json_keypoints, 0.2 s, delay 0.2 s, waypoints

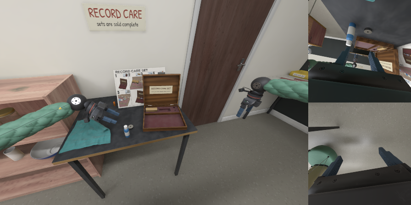R 579 -725 80, 0 1 -100, 29 -96 -1, 110. L 635 126 118, -9 -82 -57, 99 -12 1, 57. Base. Camera 147 -18 536, 82 -15 -56, -18 -98 0
{"right": {"points": [579.6, -725.3, 199.8, 560.0, -662.4, 80.3, 598.2, -786.7, 79.3]}, "left": {"points": [646.3, 224.5, 186.4, 673.1, 121.8, 118.5, 596.9, 130.9, 118.1]}, "base": [0.0, 0.0, 0.000]}

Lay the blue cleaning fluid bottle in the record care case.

{"right": {"points": [643.2, -739.5, 176.4, 620.2, -678.8, 56.3, 665.6, -800.6, 56.4]}, "left": {"points": [614.8, 241.7, 132.3, 640.4, 128.8, 82.7, 564.2, 137.6, 82.7]}, "base": [0.1, -0.6, 0.001]}
